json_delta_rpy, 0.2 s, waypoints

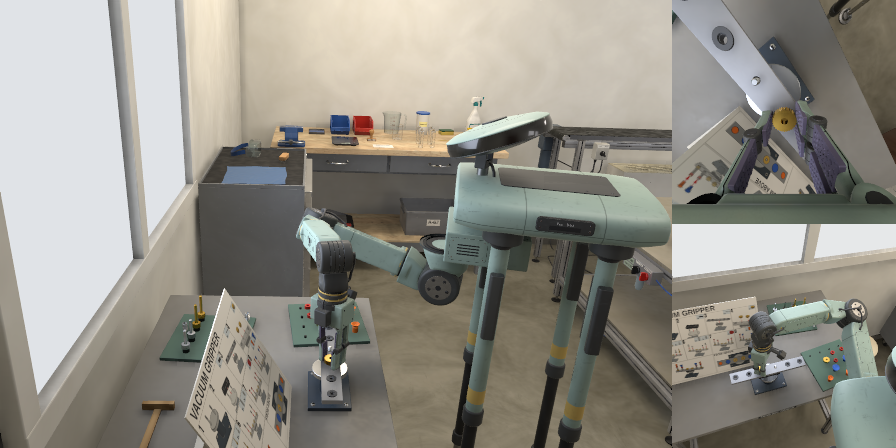R 450 337 121, -1 0 -100, -93 37 0, 28. Base. Camera 232 1404 860, 19 -91 -36, -98 -21 4

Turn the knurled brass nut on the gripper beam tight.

{"arm": {"position": {"x": 0.1, "y": 0.1, "z": 0.1}, "rotation": {"roll": 0.0, "pitch": 0.0, "yaw": -29.0}, "grip": 0.00}, "base": {"forward": 0.1, "left": 0.0, "turn_left": 0.0}}
